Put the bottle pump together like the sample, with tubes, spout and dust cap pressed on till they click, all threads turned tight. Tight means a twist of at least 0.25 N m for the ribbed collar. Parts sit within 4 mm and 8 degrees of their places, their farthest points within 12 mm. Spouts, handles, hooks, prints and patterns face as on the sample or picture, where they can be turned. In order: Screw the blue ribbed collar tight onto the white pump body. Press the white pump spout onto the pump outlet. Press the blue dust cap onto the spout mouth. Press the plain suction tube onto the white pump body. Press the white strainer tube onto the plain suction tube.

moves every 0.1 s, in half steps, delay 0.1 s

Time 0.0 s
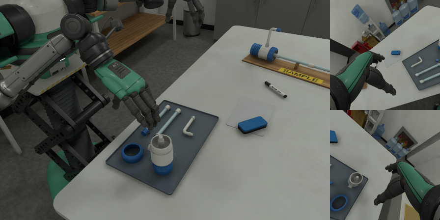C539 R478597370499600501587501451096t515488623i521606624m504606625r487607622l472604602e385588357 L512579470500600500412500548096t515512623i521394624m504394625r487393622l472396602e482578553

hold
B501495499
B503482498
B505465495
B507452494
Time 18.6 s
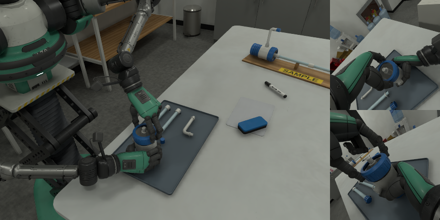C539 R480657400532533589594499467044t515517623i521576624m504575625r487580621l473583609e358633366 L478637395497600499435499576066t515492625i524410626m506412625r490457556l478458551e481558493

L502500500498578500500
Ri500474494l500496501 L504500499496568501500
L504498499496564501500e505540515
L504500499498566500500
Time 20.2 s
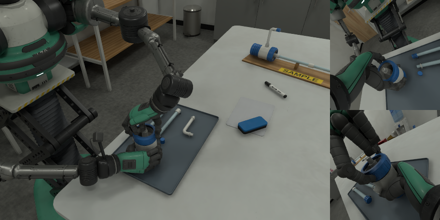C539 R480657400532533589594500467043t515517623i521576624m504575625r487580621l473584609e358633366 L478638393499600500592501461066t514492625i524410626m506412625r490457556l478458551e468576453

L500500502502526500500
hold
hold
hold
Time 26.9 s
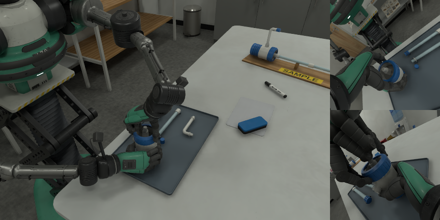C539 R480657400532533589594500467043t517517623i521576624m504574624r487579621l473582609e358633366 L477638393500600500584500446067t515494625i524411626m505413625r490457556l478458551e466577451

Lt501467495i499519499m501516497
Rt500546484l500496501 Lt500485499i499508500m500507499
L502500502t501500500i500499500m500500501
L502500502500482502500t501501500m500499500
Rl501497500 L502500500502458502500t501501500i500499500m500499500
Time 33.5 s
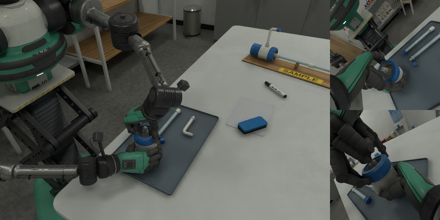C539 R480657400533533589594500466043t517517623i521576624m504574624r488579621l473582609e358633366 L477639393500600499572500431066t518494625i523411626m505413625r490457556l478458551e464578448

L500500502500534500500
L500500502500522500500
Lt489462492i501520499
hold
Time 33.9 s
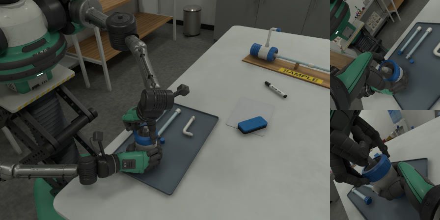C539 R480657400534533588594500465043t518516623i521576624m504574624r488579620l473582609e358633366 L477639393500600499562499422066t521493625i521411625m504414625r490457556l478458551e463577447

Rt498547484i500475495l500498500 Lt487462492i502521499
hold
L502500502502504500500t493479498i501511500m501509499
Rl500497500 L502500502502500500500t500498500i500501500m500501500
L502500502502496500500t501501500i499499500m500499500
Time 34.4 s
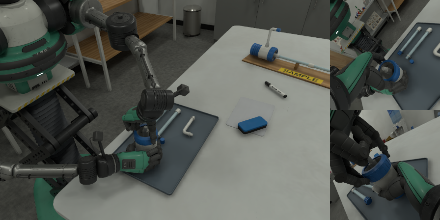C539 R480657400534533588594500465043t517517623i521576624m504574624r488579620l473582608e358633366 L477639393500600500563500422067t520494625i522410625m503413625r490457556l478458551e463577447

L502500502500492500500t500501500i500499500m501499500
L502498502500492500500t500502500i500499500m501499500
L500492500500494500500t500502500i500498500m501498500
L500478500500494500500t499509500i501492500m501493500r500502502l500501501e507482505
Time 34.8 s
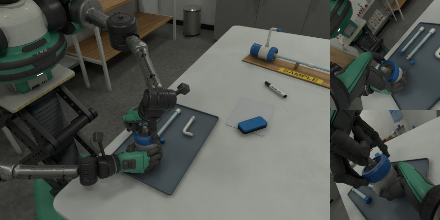C539 R480657400532533589594500467043t515517623i522575624m504574624r488579620l473583608e358633366 L477638393500600500567500426073t520496625i521407625m504410625r490457556l478458551e463578448

L500458500500488500500t497508500i501491500m502491500r500501504l501502505
L507450507500472500500t495493500i502507500m502499500r500502509l501502509
L518458517500448500500m501500500r500501508
L534482536500422500500t498490500i501510500m500499500
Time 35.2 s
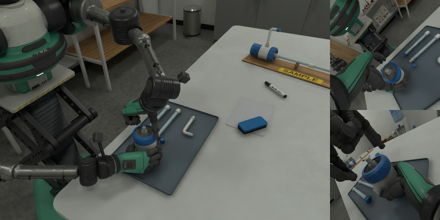C539 R480657400532532589594499467043t514517623i522575624m504574624r488579620l473583608e358633366 L479630394500600500580500440073t515495625i523410626m506405626r490460565l479461559e468573453

L552510555498402500500t500491500i500509500e566512617
L568534572498390500500t500491500i500511500e564520644
L573546581498386502500t500492500i500510500e548524658
L576550585498384502500t500491500i500511500e530524661
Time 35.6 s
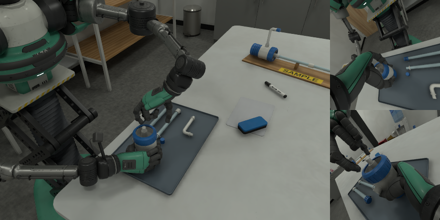C539 R480657400532533589594499467043t515517623i522575624m504574624r488579620l473583608e358633366 L491634407500600499600500508060t515485625i524421626m506398625r490460566l479461560e480577479

L579556588500384500500t500491500i500506500m500502501e512522661
L584568591504382497500t500498499i500506499m500508503e496520654
L581568588504384497500t500497500e482512644
L571550581501384496500t500495499i500504500m500504501r500500499l500500499e473500630
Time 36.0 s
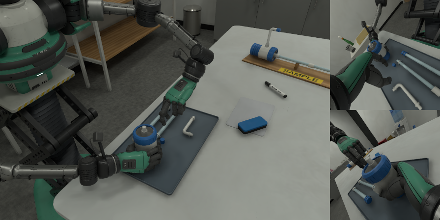C539 R480657400532533589594500467043t514517623i522575624m504574624r488579621l473583608e358633366 L504643422500600500571501571051t515478624i524429625m506396625r490460566l479461560e481580502

L562544577499384496500t500502500i500500501m500502500r500501500e468490615
Rt502546485l499495501 L549534562500392498500t500499500i500500501m500507500r500500501
L530522539500406498500m500511500r500500501
L516512519500418498500m500512500
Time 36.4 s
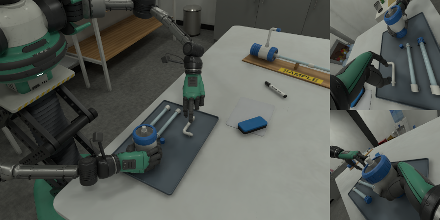C539 R480657400532533589594499467043t514517623i522575624m504574624r488579621l473583608e358633366 L516651436501600500502500600046t515477624i524430626m506401625r490460566l478461559e475578525

L506508511500424498500i500500499m500512500
L501504506500428500500m500512500e489498518
L496500501498430500500m500512500e490520512
L498500498500430500500m500512500e491534506
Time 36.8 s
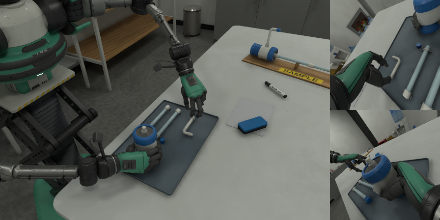C539 R480657400532532589594499467043t514517623i522575624m504574624r488579621l473583608e358633366 L517653438501600501446500584035t515475625i524431625m506419626r490460567l479461559e472577532

L500502500500428498500t500498499i500501500m500506499
L502498500500434498500t501484496i499508499m500505498r500500498l500500499
Rt503546484l499496501 L500500500500454498500t500501500i500500501m500503500r500500499l500500501
L500498498500476500500i500498501m500503501
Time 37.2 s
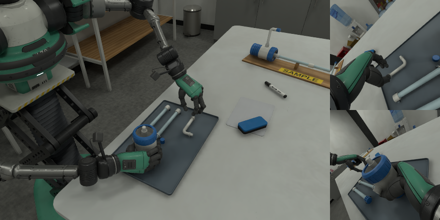C539 R480657400532532589594499467043t514517623i522575624m504574624r488579621l473583608e358633366 L517652438502600500418501557021t516467623i523435625m506427624r490460566l478461559e471581531

Lm500503501r500500501
L500500500l501500500
Rt503546485i499475494l500497500
hold
hold
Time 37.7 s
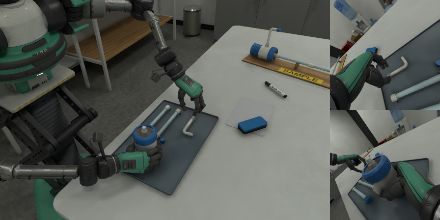C539 R480657400532532589594499467043t514517623i522575624m504574624r488579621l473583608e358633366 L517652438501600500414501551030t515475624i523431626m506431625r490460566l479461560e472582530

Le496514501
Le491532504
Le487544505
L500500498e484548503
Rt504546484i499476495l499496501 Le482548502
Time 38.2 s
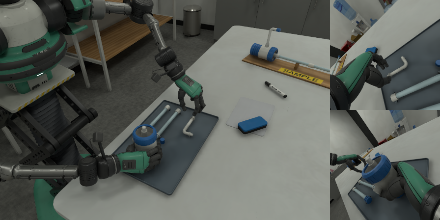C539 R480657400532532589594499467043t514517623i522575624m504574624r488579621l473583608e358633366 L517653438501600500414501551030t515475624i523431626m506431625r490460566l479461560e470587531

Le479550498
Le477552496
L498500500502500498500e476554495
Rt504546485l499498500 L498500498e474558491
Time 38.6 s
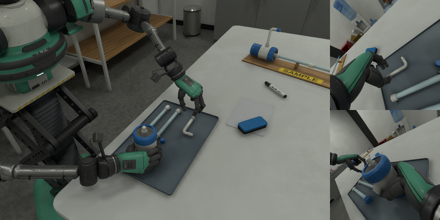C539 R480657400532533589594499467043t515517623i522575624m504574624r488579621l473583609e358633366 L517652437501600500414501551030t515475624i523431626m506431625r490460566l479461560e466597531

Le471562486
L502498498500502500500e465564480
L500500498e462566475
Le459566467
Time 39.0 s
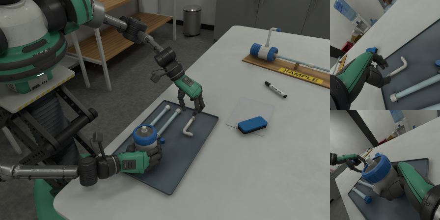C539 R480657400532533589594499467043t515517623i522575624m504574624r488579621l473583609e358633366 L517652437502600501414501551030t515475624i523431626m506431625r490460566l479461560e460609528

L500500498e456568462
Rr500491499l499496501 Le452566453
Le448564445
L500498498e447558439
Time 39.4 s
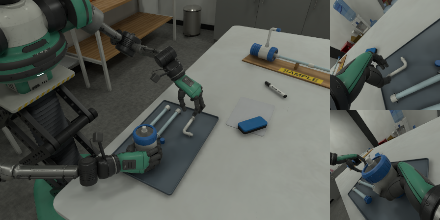C539 R480657400532533589594499467043t515517623i522575624m504574624r488579621l473583609e358633366 L517653437501600500414501551030t515475624i523431626m506431625r490460566l479461560e451623521

Rt504547484l499498500 Le456544446
L500500500
hold
hold
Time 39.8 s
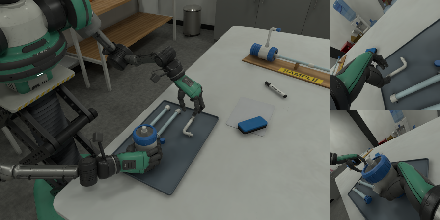C539 R480657400532533589594499467043t515517623i522575624m504574624r488579621l473583609e358633366 L517653438501600501414501551030t515475624i523431626m506431625r490460566l479461560e443631511

Rl500497500
hold
L500500498
Rl499496501 L500506500
L502518500
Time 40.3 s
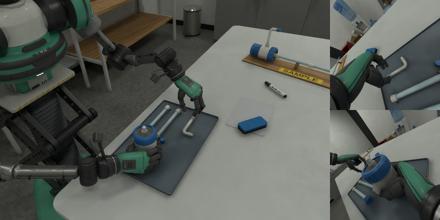C539 R480657400532533589594499467043t515517623i522575624m504574624r488579621l473583608e358633366 L517653437501600501414501551030t515475624i523431626m506431625r490460566l479461560e443631511

L504540499500498500500
L504552499t500496500i500505500m500504500
Rl500497500 L502550502500498500500t500495500i500506500m500505500
L502540502500498500500t500495500i500507499m500505500
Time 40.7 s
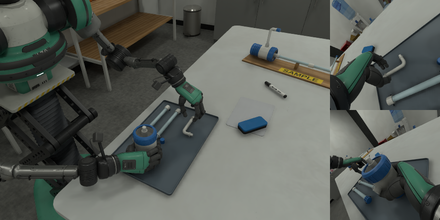C539 R480657400532533589594499467043t515517623i522575624m504574624r488579621l473583609e358633366 L518661437501600501414501550025t515474624i523434626m506433625r490460566l479461560e442632511

L502528500t500496500i500507499m500505500
L500516498t500496500i500506500m500505500
L500508500t500496500m500505500
Lt500495500i500505500m500505500
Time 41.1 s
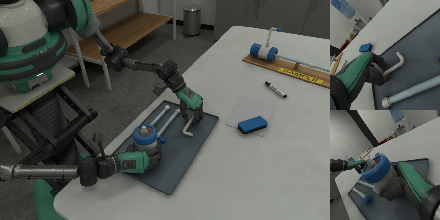C539 R480657400532533589594499467043t515517623i522575624m504574624r488579621l473583608e358633366 L518665437501600501413501550014t515469624i523442626m506439625r490460566l479461560e440633511

Lt500495500i500506500m500505500
Lt500499500i500501500m500505500
Lm500506500
Lt501489497i499506498m500503498r500500499l500500499
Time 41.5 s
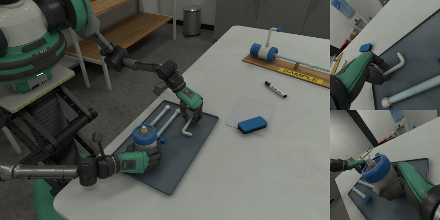C539 R480657400532533589594499467043t515517623i522575624m504574624r488579621l473583608e358633366 L518665437501600501413501550010t515469625i524444626m506444626r490460566l479461560e440633511

Lt502478493i498512496m499507496r500500497l500500497
Lt503468487i497516494m499511493
Lt504468487m499512493r500500497l501500497
Lm499513493r500500497
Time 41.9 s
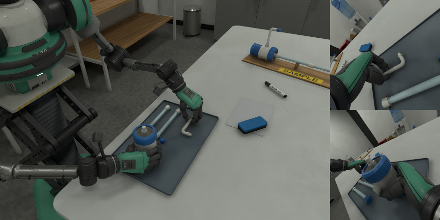C539 R480657400532533589594499467043t515517623i522575624m504574624r488579621l473583608e358633366 L518665437501600501413501550007t515467625i525446626m507445625r490460563l479461557e440633511

Lr500500497l501500498
R502498500 L498504500r500500497l500500498
R502494500 L498498500500500502500
R502484500 L498482500r500499497l500500498
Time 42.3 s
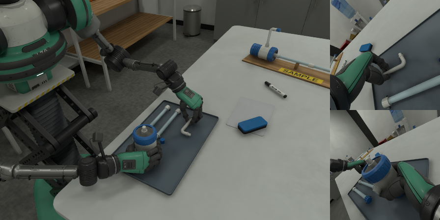C539 R480657400532533589594499467043t515517623i522575624m504574624r488579621l473583608e358633366 L518665437501600501413501550006t515467625i525446626m508445625r490460560l479460554e440633511

R500474500 L498460500
R502470500502500500500 L493446495496504499500
R505472497505500497500 L481446487491508498500r500499499l500499499
R513478493511500494500 L463458479483520495500
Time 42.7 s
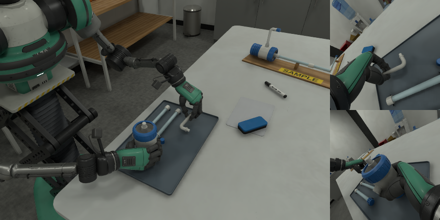C539 R481652400532531590594499467043t515517623i522575624m504574624r488579621l473583608e358632364 L516656436501600498414502552006t515467625i525447626m508445625r490459557l479460552e441632511

R517482493516502491500 L447470468470532494500
R521482492522502489500 L433478460457546490500t505469487i495515493r499499499l500499499
R521482492524502487500 L426480458447556490500
R521484492524502487500 L422482457443560489500e458496555
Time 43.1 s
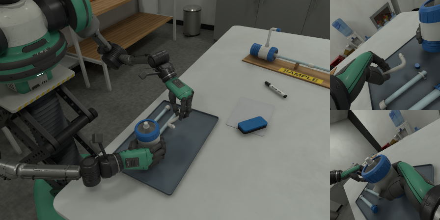C539 R485648398535516593594497466043t515517623i522575624m504574624r488579621l473583608e362635370 L504651428503596472434523571006t515467625i525447626m508445625r490458556l478459551e434633520

R517488493524502487500 L424482456440560488500r500498499e470494543
R513492493520500490500 L428484455440560488500e479500518
R507496496515500491500 L432484455441558489500e483512485
R504498499509502496500 L431484453441558489500e482526449
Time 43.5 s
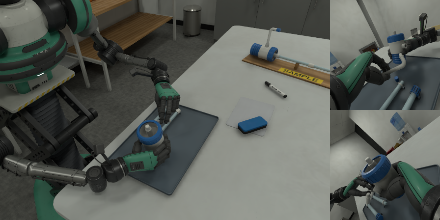C539 R487646397535501593593495465043t515517623i522575624m504574624r488579621l473583608e366637376 L491647419493581441465553577006t515467625i525447626m508445625r490457556l478459551e430632526

R500498500506502499500 L429484451440560488500
R500498500502500500500 L431482449440560488500t506469487
L432482448442560487500
L440484453449554488500
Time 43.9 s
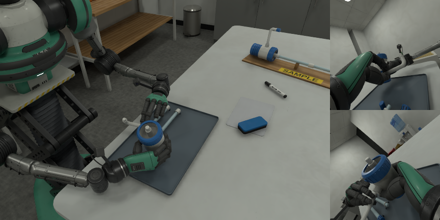C539 R488645397536497593593495464043t515517623i522575624m504574624r488579621l473583608e367637378 L476643408470553421498583556006t515467625i525447626m508445625r490457556l478459551e427637513

L449488461457544490500
L466492474472530493500
L481496486485518497500e522494477
Le516494497
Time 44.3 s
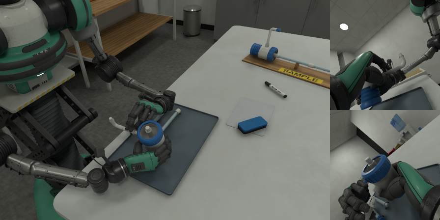C539 R488645397536497593593495464043t515517623i522575624m504574624r488579621l473583608e367637378 L466640401451534420517594530006t515467625i525447626m508445625r490457556l478459551e433638497

Lt507469486m497514492
hold
hold
hold
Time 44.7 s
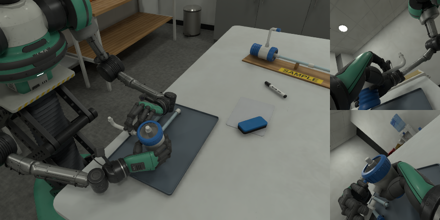C539 R488646397536497593593495464043t515517623i522575624m504574624r488579621l473583608e367637378 L465640401450534420517594529006t517467625i525446626m510445625r490457556l478459551e434637497

L500498500503500504500
L500494500505498505500
Rt505547484i498475494m501485495l499497501 L500492500507496507500
L502490500508494509500
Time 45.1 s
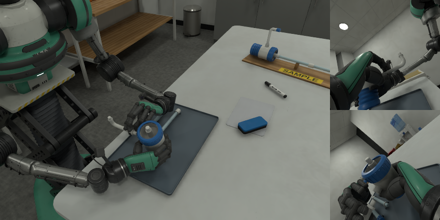C539 R488646397536497593593495464043t515517623i522575624m504574624r488579621l473583608e367637378 L465639401450534421514594532006t517467625i525446626m510445625r490457556l478459551e434638498

L505494497
L511498494503498504500
L515500491
L515500491
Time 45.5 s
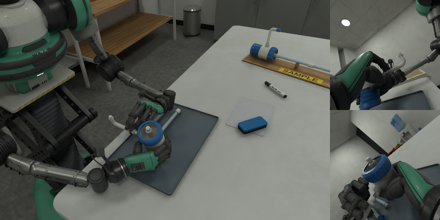C539 R488645397536497593593495464043t516517623i521575624m505574624r488579621l472582609e367637378 L467639400450535421510593535006t517467625i525446626m510445625r490457556l478459551e434638498

L515498491
L515498493
Rm500486495r500491498l500499500 L511500494
L509500496
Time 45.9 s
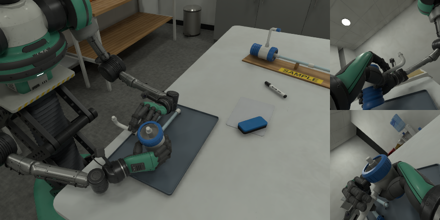C539 R488646397536498593593495464043t516517623i521575624m505574624r488579621l472583609e367637378 L470638398450535421510593535006t518466624i526445626m510445625r490457556l478459551e436637496

hold
Lt503471488i494518492
hold
hold
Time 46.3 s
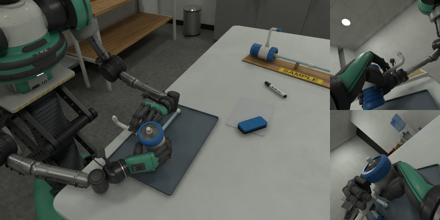C539 R488646397536497593593495464043t515517623i521576624m504574624r487579621l472583609e367637378 L470638398449535421510593535006t519466624i526445626m510445625r490457556l478459551e437636495

L502502500
L498500502
L491500508
L486500511
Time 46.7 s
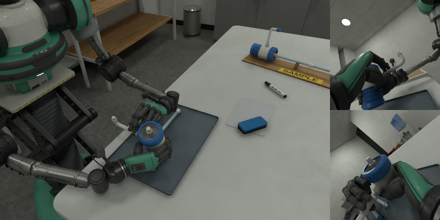C539 R488646397536497593593495464043t515517623i521575624m504574624r487579621l472583609e367637378 L470638398450535421510593535006t519467625i526445626m510445625r490457556l478459551e436637495

L480500512
L480500510
L487500507
L493498504
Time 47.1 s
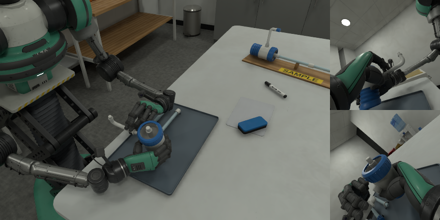C539 R488645397536497593593495464043t516517623i521575624m504574624r487579621l472583609e367637378 L466639400450535421510593535006t518467625i526445626m509446625r490457556l478459551e433638498

L498498502
Rt503546484
hold
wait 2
L500500500497502496500t503470487
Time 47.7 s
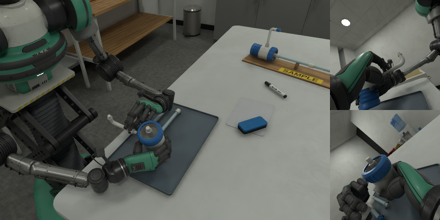C539 R488646397536497593593495464043t515517623i521575624m504574624r487579621l472583609e367637378 L466638401450535421510593535006t518467625i526445626m509446625r490457556l478459551e433638499

L500500500497502495500
L500498500494504493500
L502498500492506491500
L504498499494508491500
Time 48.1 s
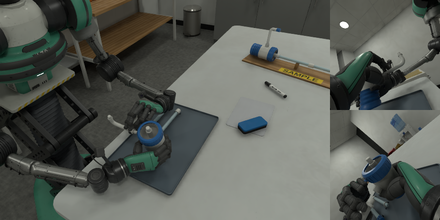C539 R488646397536497593593495464043t515517623i521575624m504574624r487579621l472583609e367637378 L466638401450535421514594532006t518467625i526445626m509446625r490457556l478459551e433638498

L505500497496504493500
L509500496
L511498494
L515498493
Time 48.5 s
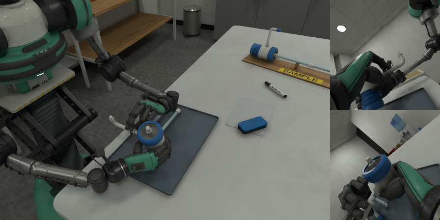C539 R488646397536497593593495464043t515517623i521575624m504574624r487579621l472583609e367637378 L468638400449535421519594529006t518467625i526445626m509446625r490457556l478459551e437636495

L515500491
L515500491
L513500493
L509500496
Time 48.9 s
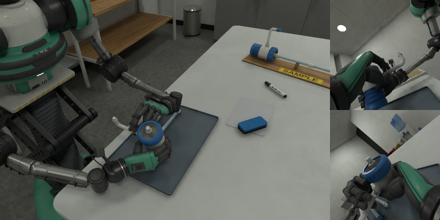C539 R488646397536497593593495464043t515517623i521575624m504574624r487579621l472583609e367637378 L471639398449535421519594529006t518467625i526445626m509445625r490457556l478459551e439635493

L505498497
hold
L502500500500500500500
hold
hold
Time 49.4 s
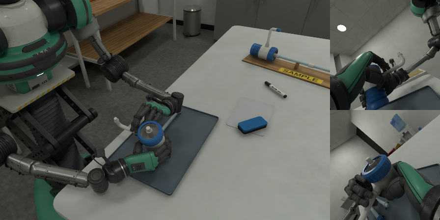C539 R488646397536497593593495464043t515517623i521575624m504574624r487579621l472583609e367637378 L471639398449535421519594529006t518467625i526445626m509445625r490457556l478459551e440635492

hold
L504498499t505458478i492523489m495520488r500500501
L505498497t507450468i491528485m495524484
L513500493t507450467i491528484e518490496
L522500489t507449467i490530484m497525484r500500499e527486494
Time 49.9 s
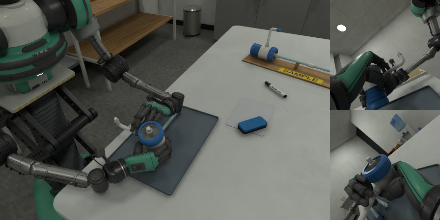C539 R488646397536497593593495464042t515517623i521576624m504574624r487579621l472583609e367637378 L472639397449535422519594529005t518465624i525445626m507445625r490457556l478459551e440635492

L530500486i491532483e533482489
Rt505546482i500473494m500488497r501493500l500495501 L534500485t505450466i491531483e530484486
L534500487e525484485
L533500489e522486485
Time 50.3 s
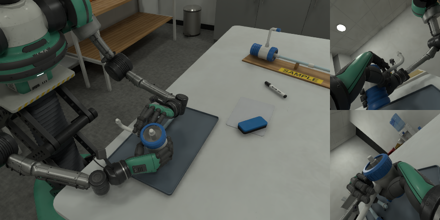C539 R489646395536497593593496464042t516521622i519580623m504576625r487581621l471584609e369636377 L474638395447534423519594528005t520463624i526442627m507444626r490457556l478459551e446632490

L529500492
hold
Rr501492499l501495501 L524502495499494494500
L524504495496496491500
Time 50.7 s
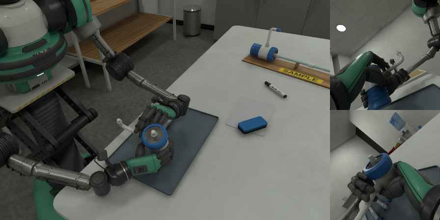C539 R489646395535496594594497465042t517522622i519581623m504576625r487582621l471585609e369636377 L475638395446534423520594528005t520462624i526441628m508443627r490457556l478459551e446631489

L524504495496496491500
L524504495498494492500
L522502496502486500500
L519500494506478507500
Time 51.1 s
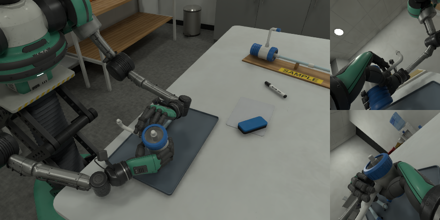C539 R489646395535496594594497465042t517522622i519581623m504576625r487582621l471585609e370636377 L475639394448534421524594525005t521461623i526440628m508443627r490457556l478459551e447631488

L520498496510480510500
L524498495511490512500
L525498495511496512500
L525500493508500511500
